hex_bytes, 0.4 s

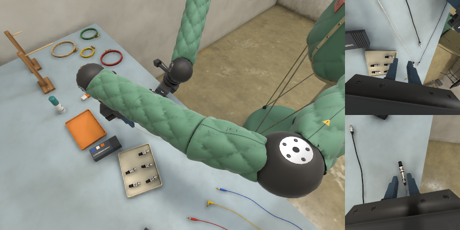R -87 709 583, -47 85 24, 45 0 89, 25. L -148 601 365, 41 91 -11, 88 -35 32, 25. Camera 1527, -3 84 54, 100 3 0

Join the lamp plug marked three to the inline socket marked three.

7F57FF7F97FB7FD7F5C6B7FC807802800800801C59
